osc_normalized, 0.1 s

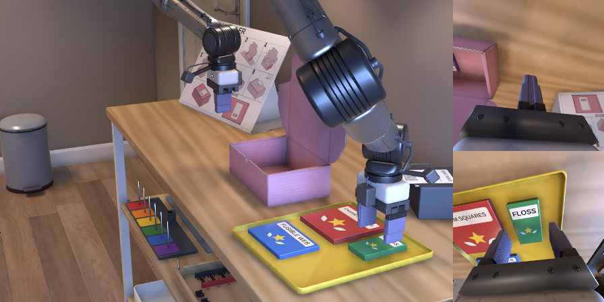R 301 -323 53, 0 0 -100, 9 -100 0, 69. L 211 275 142, 0 0 -100, 1 100 0, 0. Base. Camera -397 -1339 645, 34 88 -34, 93 -36 -1

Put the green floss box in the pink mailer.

[0.000, 0.000, -0.038, 0.000, 0.000, 0.000, -0.47, 0.000, 0.000, 0.000, 0.000, 0.000, 0.000, 1.00, 0.000, 0.000, 0.000]
